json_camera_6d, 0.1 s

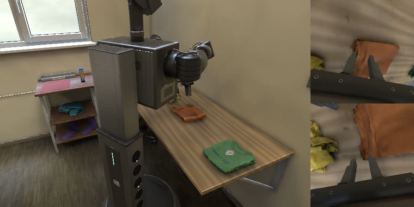R 135 -32 1438, 15 77 62, 40 53 -75, 30. L 255 -69 1496, 15 98 15, 37 8 -93, 30. Base. Camera 723, -1 -89 -45
{"right": {"position": [0.135, -0.032, 1.438], "rotation": [0.906, -0.360, 0.224, 0.396, 0.530, -0.750], "gripper": 0.030}, "left": {"position": [0.255, -0.069, 1.496], "rotation": [0.918, -0.188, 0.349, 0.369, 0.082, -0.926], "gripper": 0.030}, "base": [0.000, 0.000, 0.000]}

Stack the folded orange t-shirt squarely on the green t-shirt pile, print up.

{"right": {"position": [0.135, -0.032, 1.438], "rotation": [0.906, -0.360, 0.224, 0.396, 0.530, -0.750], "gripper": 0.030}, "left": {"position": [0.254, -0.069, 1.496], "rotation": [0.918, -0.188, 0.349, 0.369, 0.081, -0.926], "gripper": 0.030}, "base": [0.000, 0.000, -0.009]}
